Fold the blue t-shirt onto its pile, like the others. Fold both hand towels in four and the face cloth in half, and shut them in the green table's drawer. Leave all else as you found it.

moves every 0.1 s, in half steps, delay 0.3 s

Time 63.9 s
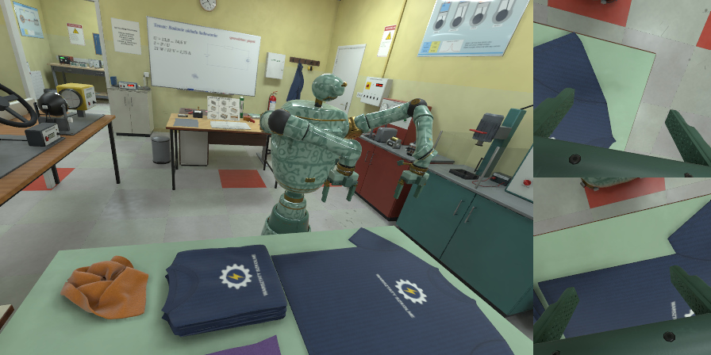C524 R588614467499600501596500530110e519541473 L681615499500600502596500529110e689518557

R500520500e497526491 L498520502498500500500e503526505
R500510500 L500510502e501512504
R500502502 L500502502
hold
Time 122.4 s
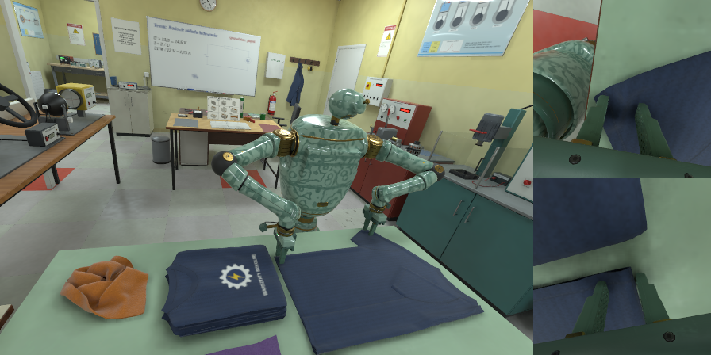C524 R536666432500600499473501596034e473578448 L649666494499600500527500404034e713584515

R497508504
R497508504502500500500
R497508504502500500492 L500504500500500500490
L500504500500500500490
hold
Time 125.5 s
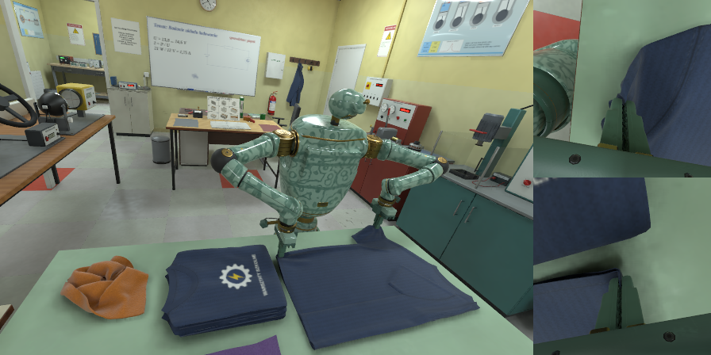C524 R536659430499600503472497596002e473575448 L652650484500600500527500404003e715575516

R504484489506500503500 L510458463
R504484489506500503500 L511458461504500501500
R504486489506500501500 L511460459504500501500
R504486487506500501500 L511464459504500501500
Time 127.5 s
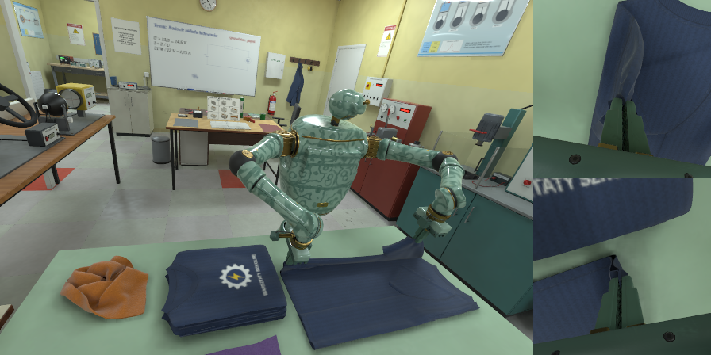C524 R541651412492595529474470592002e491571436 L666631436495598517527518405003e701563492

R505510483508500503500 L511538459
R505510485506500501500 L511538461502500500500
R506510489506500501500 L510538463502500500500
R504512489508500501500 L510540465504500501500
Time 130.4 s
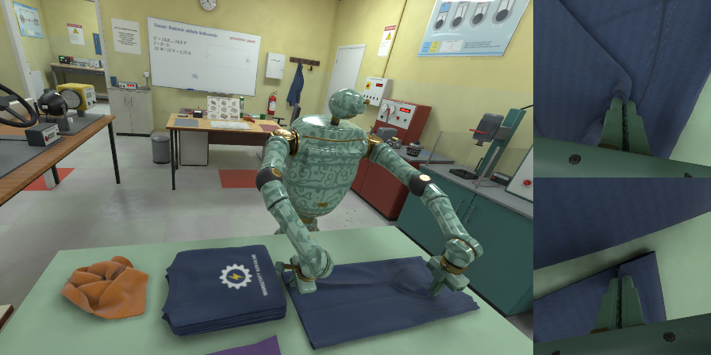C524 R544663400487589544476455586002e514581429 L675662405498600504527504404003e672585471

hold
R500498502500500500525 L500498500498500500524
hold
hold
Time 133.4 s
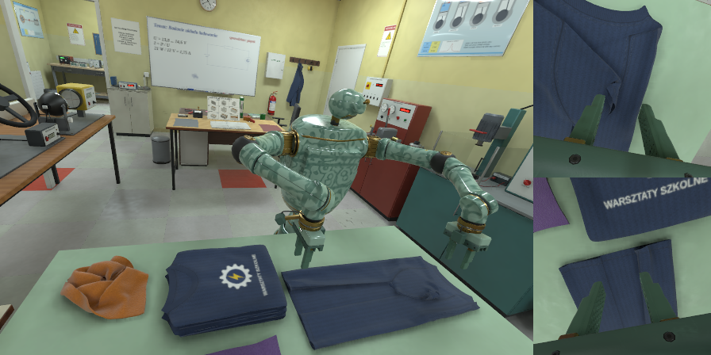C524 R543624387499600500473500596042e492559436 L682627408503599487527487405045e695562485

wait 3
R503502509 L501502516500500500497
R505506519498500500495 L504504535502500500500
R507514530 L509510556504500501494
R508520536500500500495 L511514569506500501491
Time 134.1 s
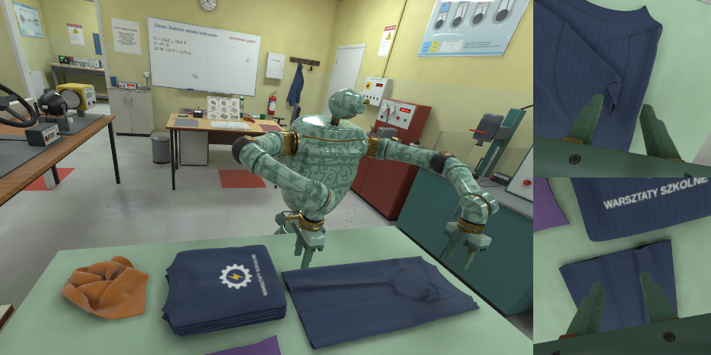C524 R543624387499600500473499596042e492559436 L682627408503599487527487405045e695562485

R510526538 L508520570506500503500
R508528536500500498496 L507524566506500503495
R506532534 L507528564508500501500
R506534534500500500495 L506530562508500501495
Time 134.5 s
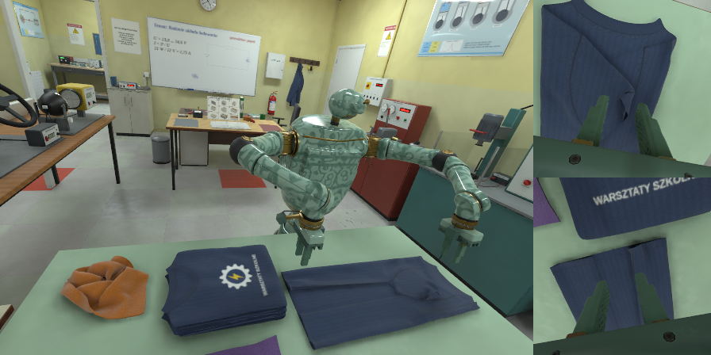C524 R545627392499600500472500596032e490560437 L684630418503599489527489404033e702562492

R507538532e496510501 L506534558508500501500
R507540530500500500495 L505538554508500503496e516508527
R505542529 L502540549508500503500
R501544529 L500538545506500501497
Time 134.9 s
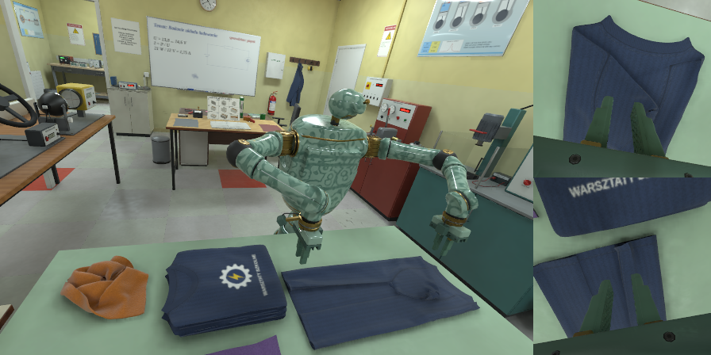C524 R546634399500600500472500596023e488564437 L685635432502600494527493404023e708563501

R499546528 L501542543506500501500
R502548527 L499544538
R502554527 L498552536
R500558524500500500497 L499556532
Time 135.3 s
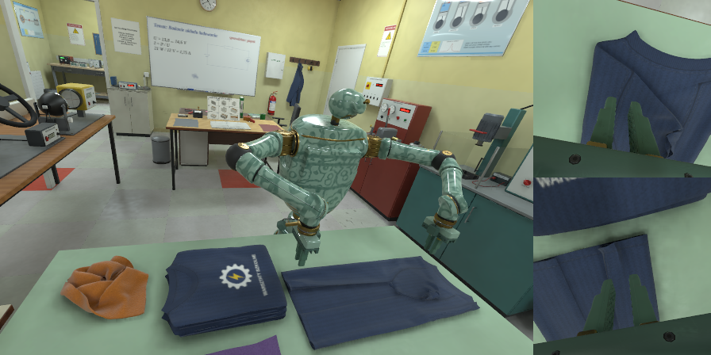C524 R548643405500600500472500596018e487567438 L686644442500600499527499404016e711566507

R499562516 L498558522
R501562508 L500558512
R499550504 L499548504
R500536502 L500532502
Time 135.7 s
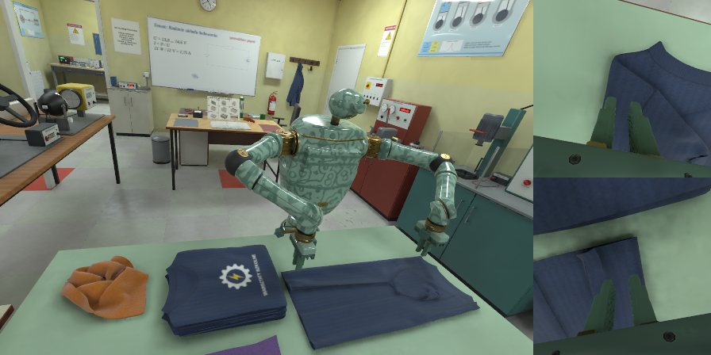C524 R548655411500600500472500596015e487573438 L686655450500600500527500404016e713571510

R500518500 L500516502
hold
hold
hold
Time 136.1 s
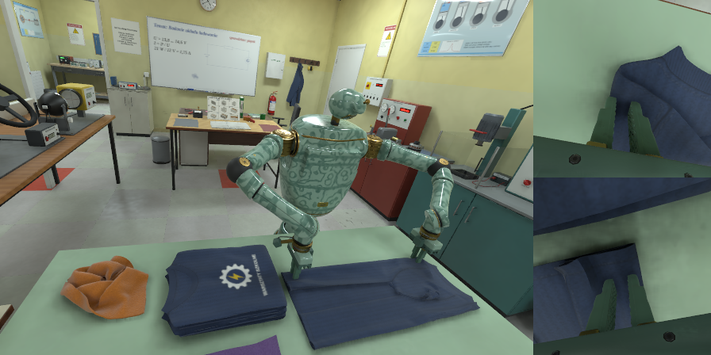C524 R548666412500600500472500596015e489579437 L686665451500600500527500404016e712576509

R497502506 L499504506
R496502511 L496504511
R495504517 L495504519
R494504523 L494504523
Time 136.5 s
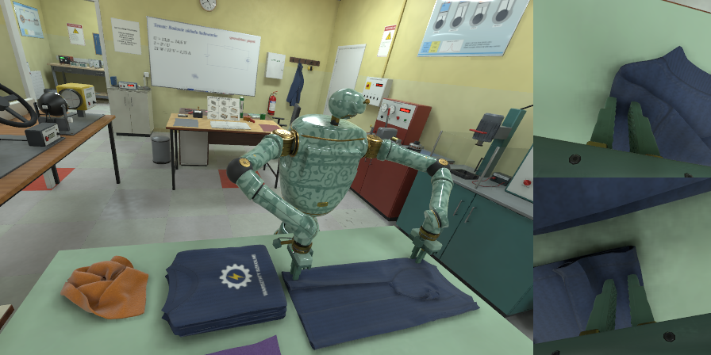C524 R548666412500600500472500596015e489579437 L686665451500600500527500404016e712576509

R492502525 L494504525
R492504525 L494504525
R492504521 L494504523
R493504517 L495504517
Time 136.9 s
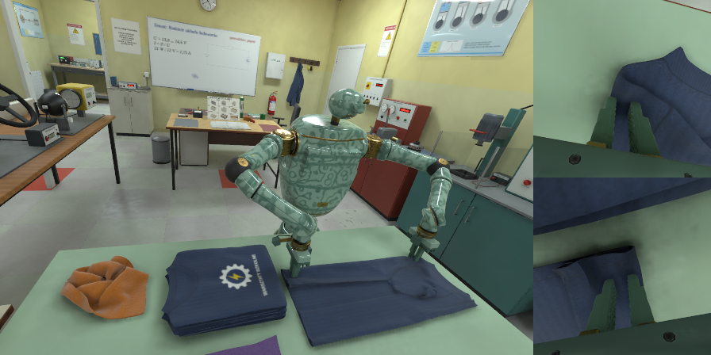C524 R547666415500600499472501596015e487579438 L685665454500600499527499404016e713576511

L498504512
R497504506
hold
hold
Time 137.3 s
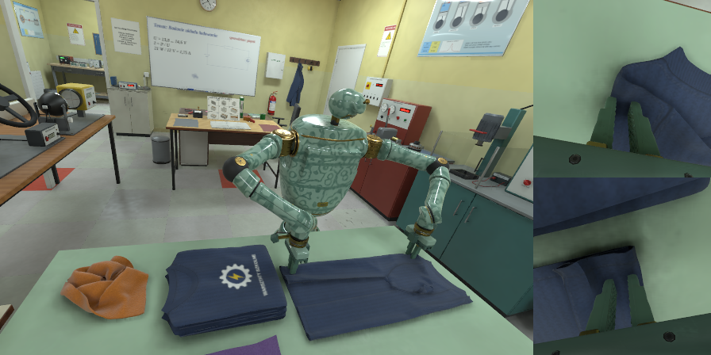C524 R546666419500600499472501596015e485579440 L684665458500600499527499404016e714576514

hold
R496504510 L500504512
R495504517 L499504520
R495504530e493496503 L497504530
R494504537 L496504538e507494519
R493504539 L497504540
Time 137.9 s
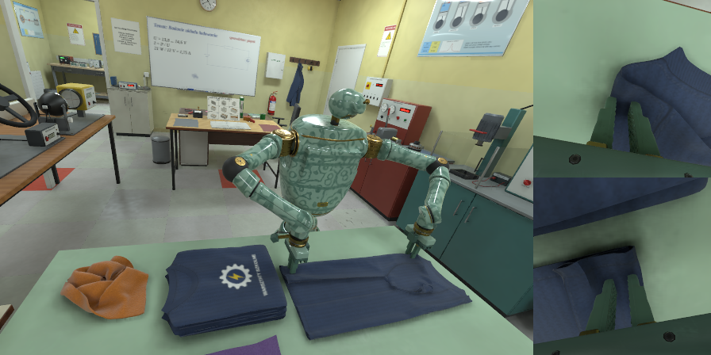C524 R546666419500600499472501596015e485579440 L684665458500600499527500404016e714576515

R493504541 L495504540
R493504541 L495504542
R493504539 L495504542
R495504532 L496504534
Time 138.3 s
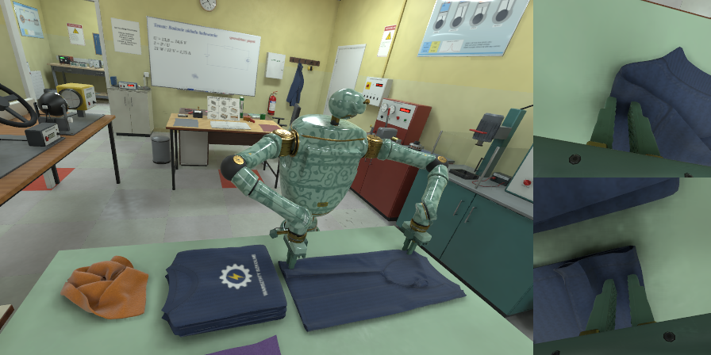C524 R545666425500600499472501596015e483578441 L683665465500600499527500404016e716575519

R496504524 L498504526
R498504514
hold
hold
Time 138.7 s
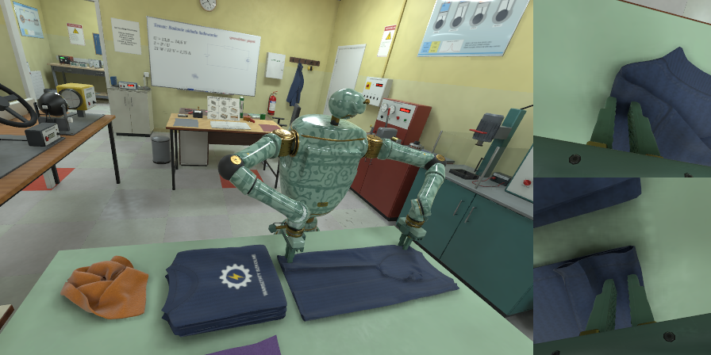C524 R544666433500600499472501596015e480579443 L682665472500600499527500404016e717575525

R497504504
R497502504502500500503 L501502504502500500503
R499488504 L501486504
R502464502500500500504 L500466500502500500503
R504440499 L497444495
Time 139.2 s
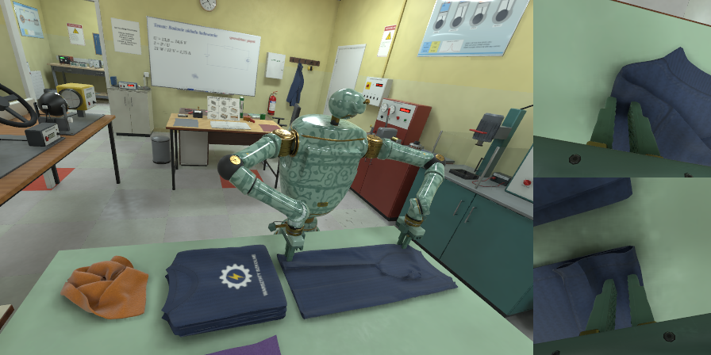C524 R544666434500600499472501596015e480579443 L682665473499600500527500404016e717575526

R509424497 L493430493
R514428488500490502500e508460491 L488432490500510500500
R522442479500476502504 L480444486500524500504e498476487
R528454464498468502500 L469454482500532500500e495476473
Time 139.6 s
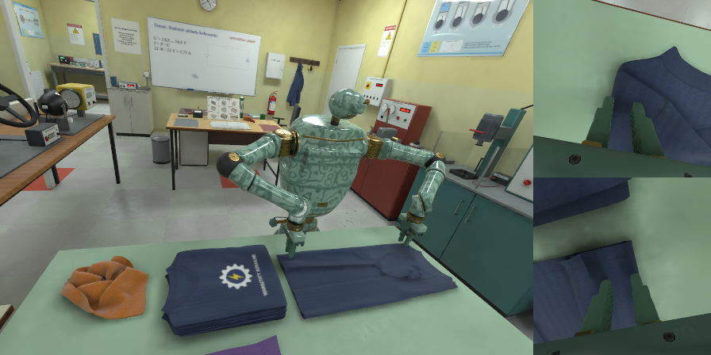C524 R544659434500600499472501596022e478576444 L682659473499600500527501404022e718573528

R537456452496466499500 L457458478500534500500e491474460
R543460438496466499500 L445460476500534500500
R548462431498466502504 L437462475500534500504
R553466430496466501500 L431468474500534500500
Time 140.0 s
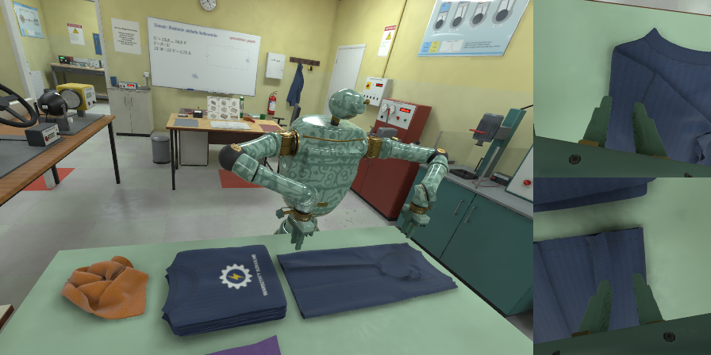C524 R549646430500600498459501591026e481568441 L678646470499600500513500401026e718568526

R557470431496466499500 L430472472500534500500
R556478436496466499500 L427478475500534500500
R556482443496466499504 L427482475500534502504
R556488457494466499500 L431488478500534502500
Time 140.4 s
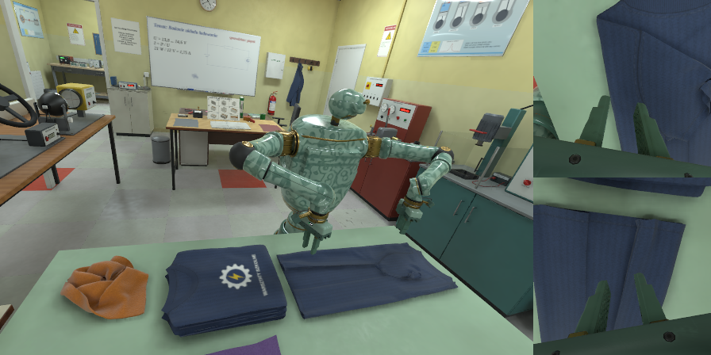C524 R559638416500600496438503578030e492563435 L665638465500600500488500401030e714563514

R554494471494466501500 L434494483500534502500
R550498478496466501500 L436498485500534502500e460490447
R550500482496466501503 L438498485500534502504
R551500484496466501500 L440498486500534500500
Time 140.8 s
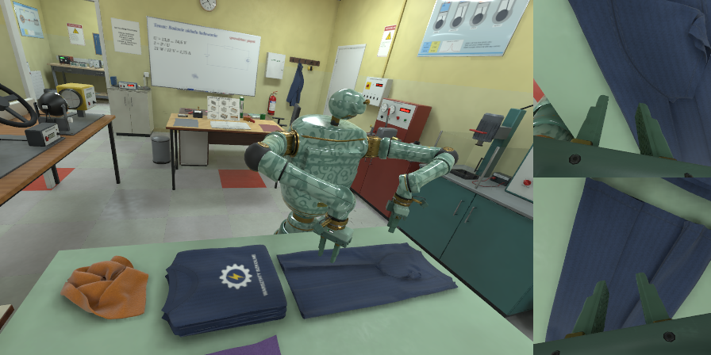C524 R572634403501600494418505557034e507561430 L648634459500600500460500408034e705560497

R553500487496466501500 L437500487500534500500
R555498489496466501500 L437500487500534502500
R555498489495466503504 L437498487498534502504
R554498491495466503500 L437498487498534502500
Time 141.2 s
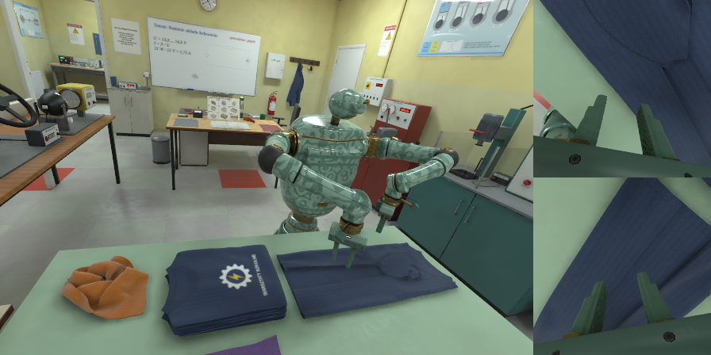C524 R581635399501600492408504538037e516561429 L637634456500600501441501419038e698559489

R556500491496468501500 L435498487500534500500
R556500493496468501500 L435498489500534500500
R558500494496466501504 L435498491500532502503
R560498496496466501500 L435500491500534502500
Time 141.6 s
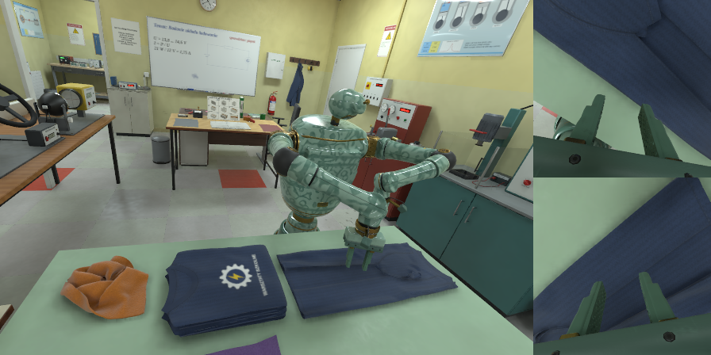C524 R593634397501600490401503513041e528561428 L623634453500600500423500436042e688558479

R559498498496466501500 L435500491500534502500
R549498500496472501500 L444498494498528500500
R536498500496480501500 L458498497498520500500
R522498502498488502500 L476498498500512502500
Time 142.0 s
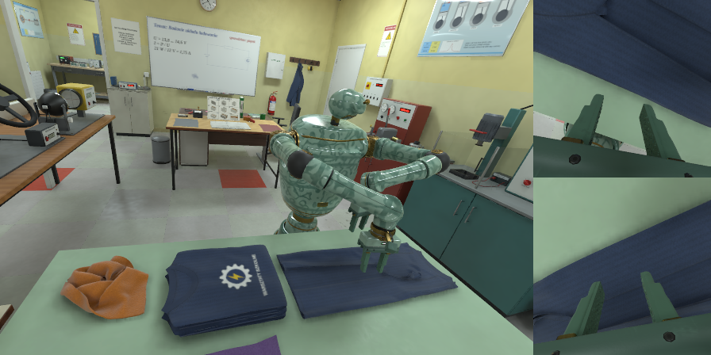C524 R607634395503599488401501486045e543563430 L608634451500600501408500461045e672558471

R508500501498496500500 L492500501
R502500500
hold
hold
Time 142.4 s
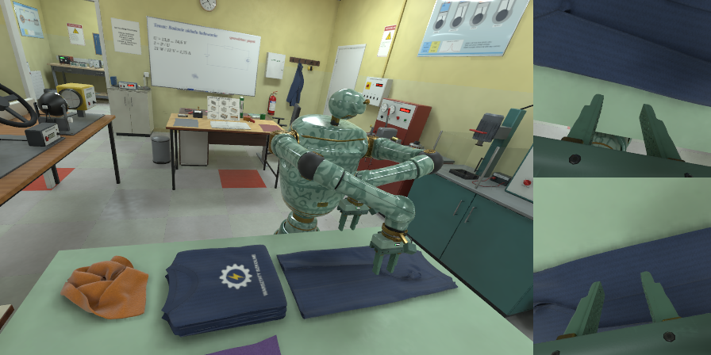C524 R614634395503599487404499473045e548564431 L600634450500600501404500473045e667558468

B500496500
B500486499
B500474498
B500464497
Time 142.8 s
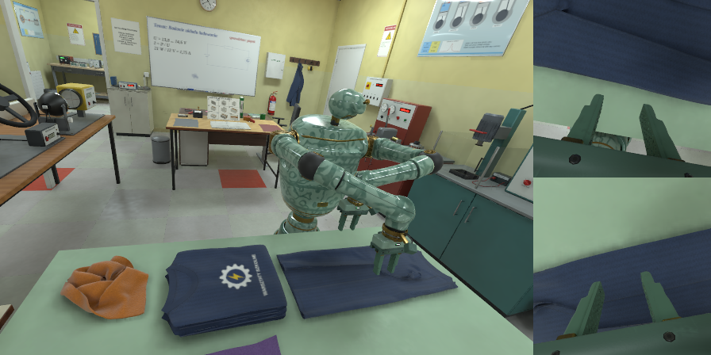C524 R614634395504599486404500473045e548564431 L600634450499600501404499473045e667559469

B501455497
B501448497
B500443496
B500441495
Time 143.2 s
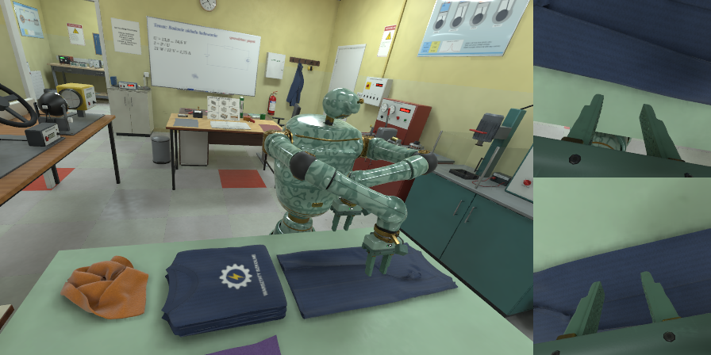C524 R604635392503599486404500473045e538564428 L591634447499600501404499473045e658559465

L498498502 B500440495
B500443496
B500448497
B501456497
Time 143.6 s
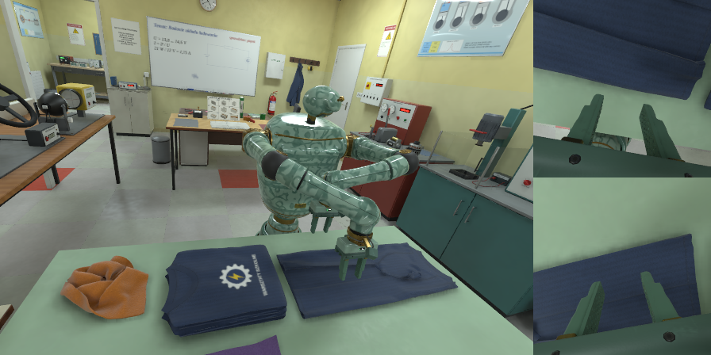C524 R580634384503599486403500475045e514564422 L567634440499600501403499475045e635559457

B501465497
B500476498
B500488499
hold
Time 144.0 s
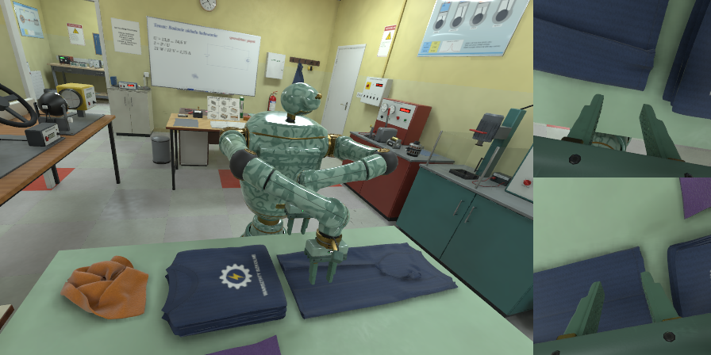C524 R555634377504599486403500476045e489564415 L543634433499600501403500476045e609559449

hold
hold
hold
hold
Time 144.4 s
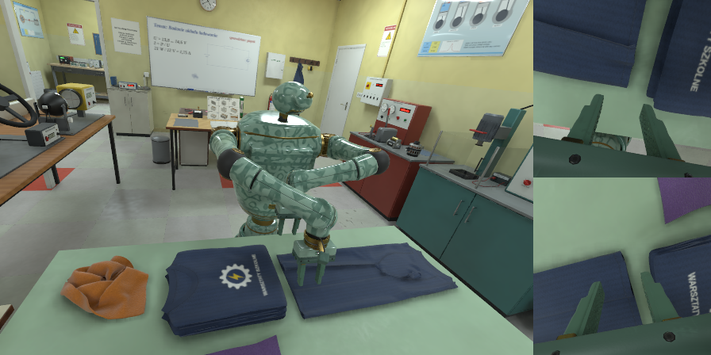C524 R550634376503599486403500476045e485564414 L539634431499600501403499476045e606559448

hold
hold
hold
R502508500 L498510502500500498500
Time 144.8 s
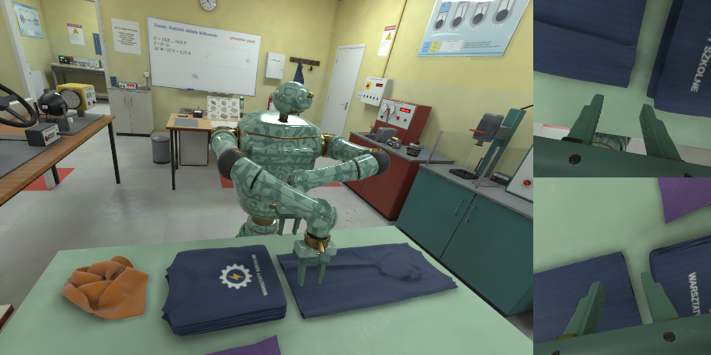C524 R550634376503599486403500476045e486564414 L539634431499600501403499476045e606559448

R506520501502498498500 L497522504500498498500
R508536501505498497500 L495536505501498496500
R508544499505498495500 L495544505501498494500
R506548499503496494500 L495548505501496492500
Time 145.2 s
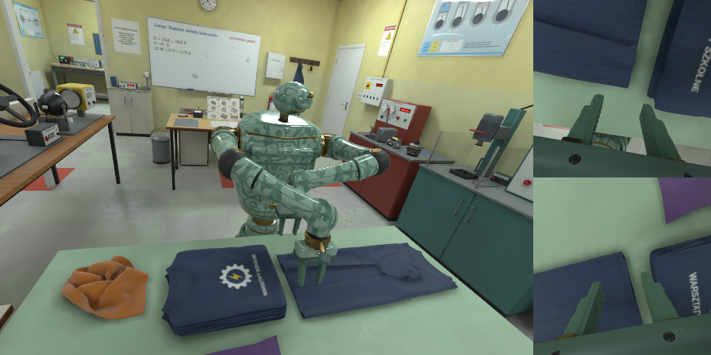C524 R551635376503599486403500476045e486564414 L539635431500600501403500476045e606559448

R506548501503496494500 L495548503499496494500
R504550501503498496500 L497550504499498496500
R502550500 L498550502
R502550500500500498500 L500550502
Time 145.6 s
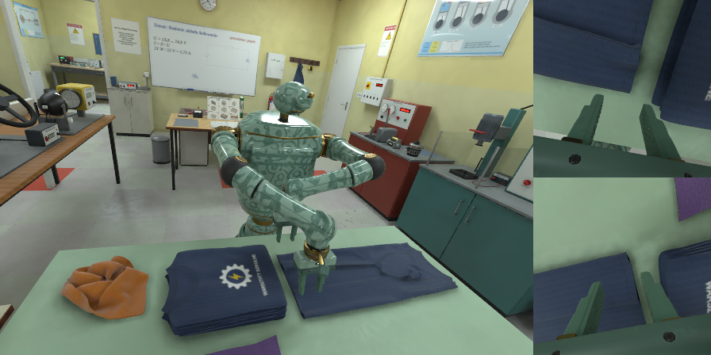C524 R552644376506599490403504474045e488571415 L538644432504600502404504474045e602564446

R500550502 L498550500500500500500
R498550500 L500550502
R500548500 L500546500
R502538502 L500536502
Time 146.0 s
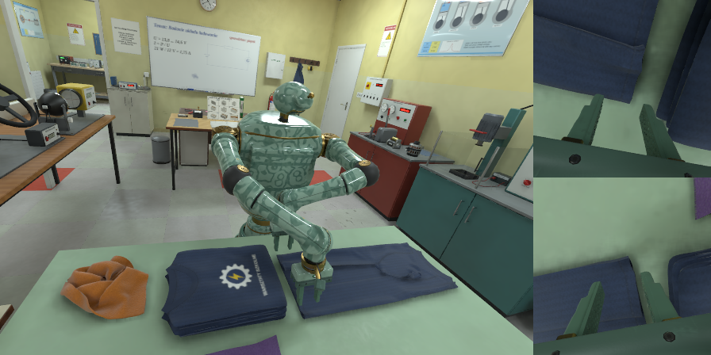C524 R553655376508599492404506473045e490578416 L538655432506600502404506473045e599571445

R500528502 L500526500
R498514500
L500504502
hold
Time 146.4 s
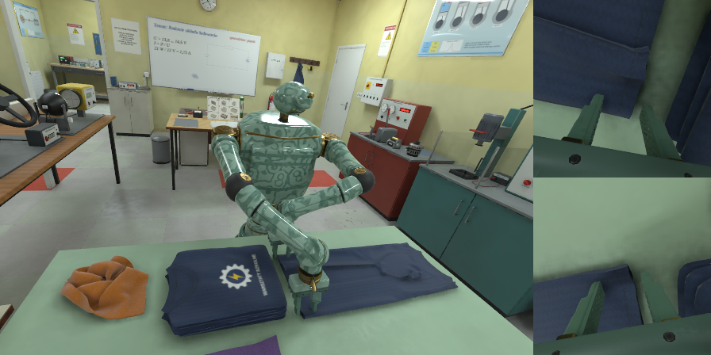C524 R553665376509599492404506473045e492585418 L538665432506600502404506473045e597577445

hold
R500502500500500502495 L500504500500500500496
hold
hold
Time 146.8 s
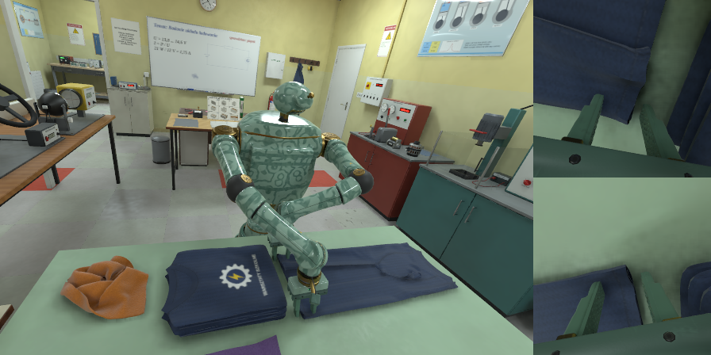C524 R553666376509599491404506473045e492586418 L537666432506600502404506473045e597578445

R498502502500500500494 L498504500500500502494
hold
R498504500 L500504502500500502497
L500504502
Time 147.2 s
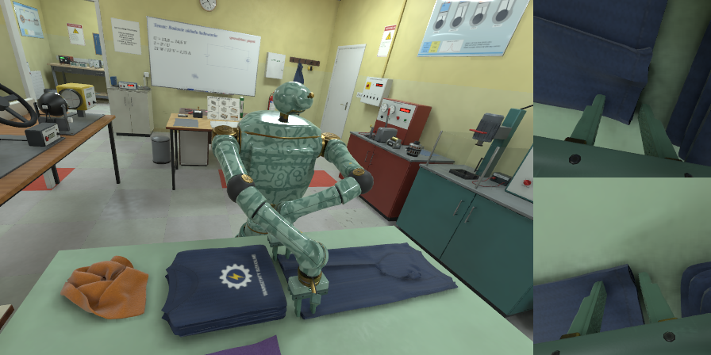C524 R553666376509599491404506473034e493586418 L538666432507600502404507473035e597578445

hold
R498502500500500502495 L498504500502500500496
hold
R498504500500500500497 L500504500500500502500
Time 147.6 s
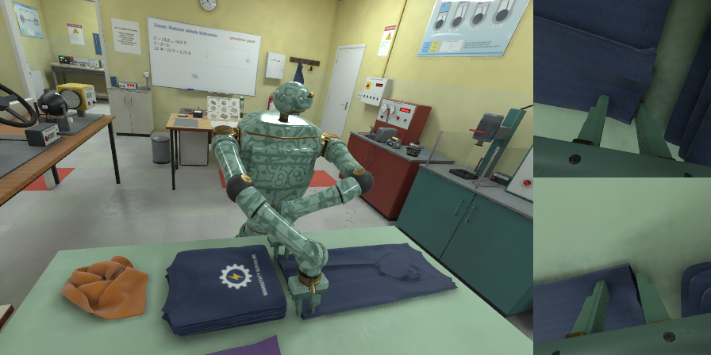C524 R553666376509599491404506473034e492586418 L538666432506600501404506473033e597578445

hold
hold
R498504500500500502496 L500506500500500500494
hold
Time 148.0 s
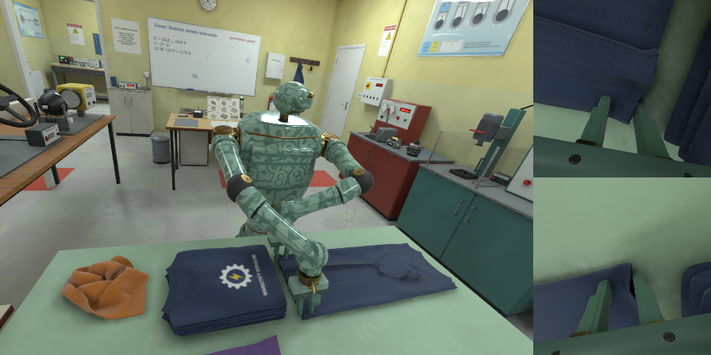C524 R553666376509599491404507473027e492586418 L538666432506600502404507473029e597578445

R498504500500500502497
R498504500500500500491 L498506502500500502491
hold
hold
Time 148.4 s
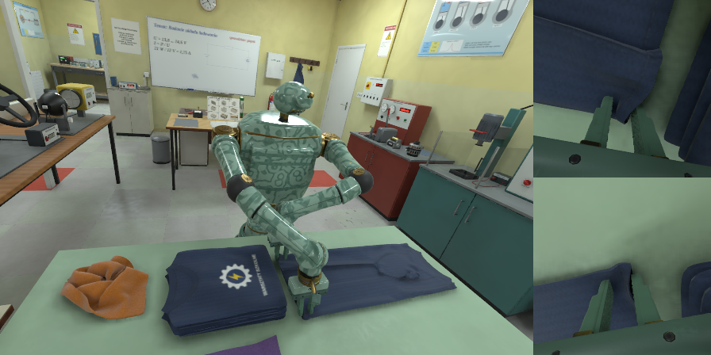C524 R553666376509599491404506473021e493586418 L538666432507600501404507473024e597578445

R496506499500500502496 L500506500502500500496
hold
R498506500
R498506500500500502495 L498506500500500502495
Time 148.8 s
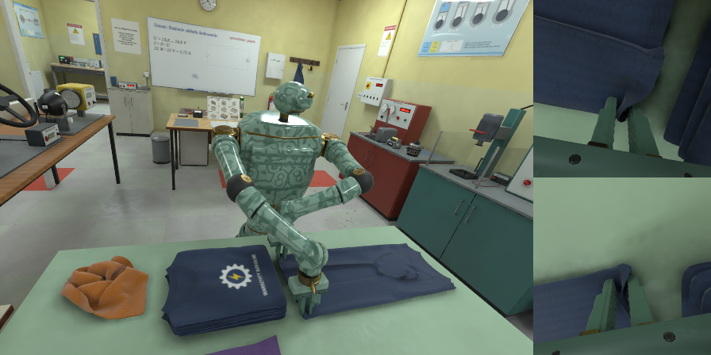C524 R553666376509599491404507473012e492586418 L538666432506600501404507473012e597578445

hold
hold
L500508502
hold
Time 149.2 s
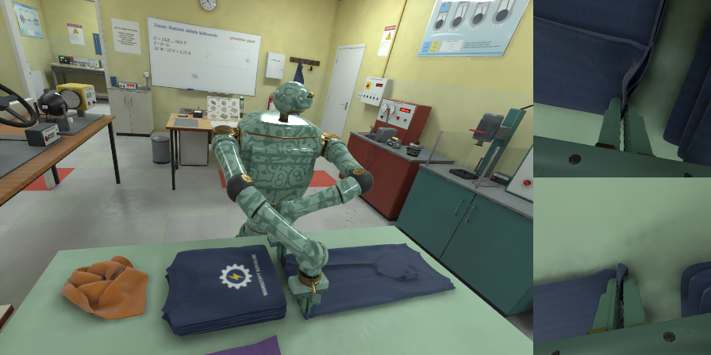C524 R553666376509599491404506473006e493586418 L537666432506600501404506472006e597578445

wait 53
R497494504 L499492504
R499476506 L499476508
R500454510 L498454512
R502436513500500500495 L500438514
R500430512 L500430512
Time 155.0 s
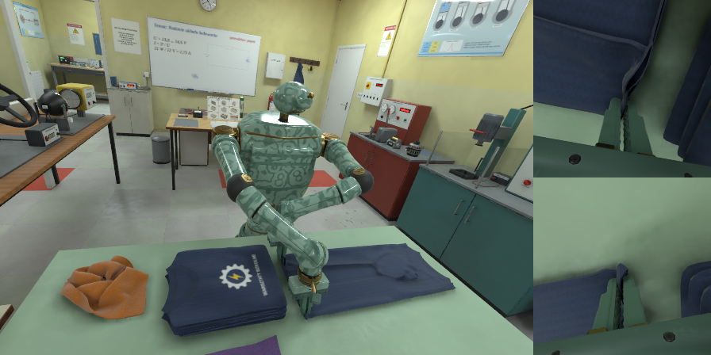C524 R553666376508599491404506473005e492585418 L537665433506600501404506473005e597578445

R499430508 L499432508
R499432504502500498500 L497432506502500498500
R498432502503500496500 L495432503503500496500
R492432501503500492500 L490432500503500492500
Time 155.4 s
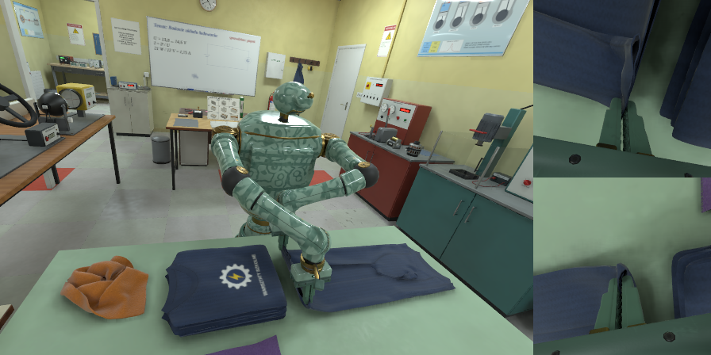C524 R553654378509599491404506473003e488577415 L537653435506600501404506473005e600570445

R486432500504498490500 L486434500504500490500
R478434496504500490500 L478434496504500489500
R477436494504500490500 L477438494504500490500
R479448494503500492500 L479448494501500492500
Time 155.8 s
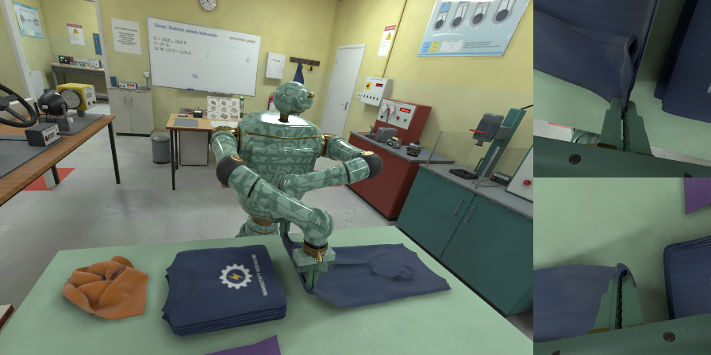C524 R553640378512599492404509473003e483568413 L536639435508600502404509472005e599560446

R485462495501500494500 L485462495501500494500
R492480497 L492480499
hold
hold
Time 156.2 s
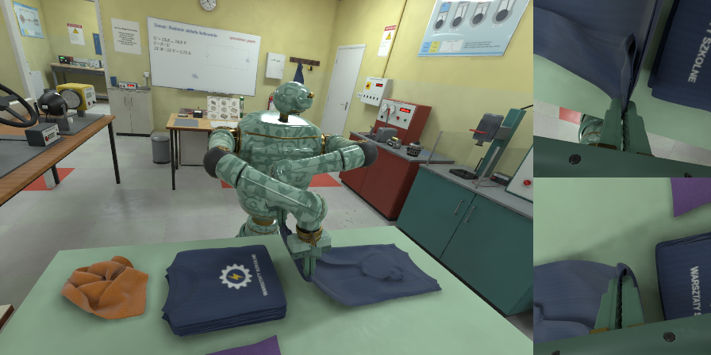C524 R548627377518598494405516473003e475562412 L532626434515599504405516473005e592551446

R500500502
hold
hold
hold
